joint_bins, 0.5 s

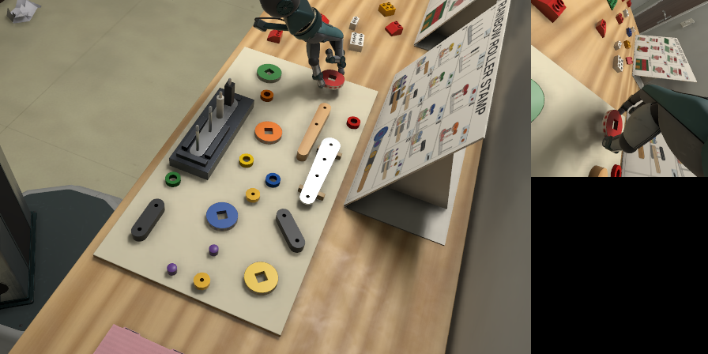R joints 0 87 72 -23 -39, 700 -9 49, 22 -38 -90, 87 50 0, 32, tips 15 15 124, 16 80 126, 7 44 63. Torso joints 858. Base. Camera 289 -805 763, 22 59 -78, 97 -24 10

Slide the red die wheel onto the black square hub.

133 88 220 74 123 45 128 128 128 128 128 128 128 128 128 128 128 128 128
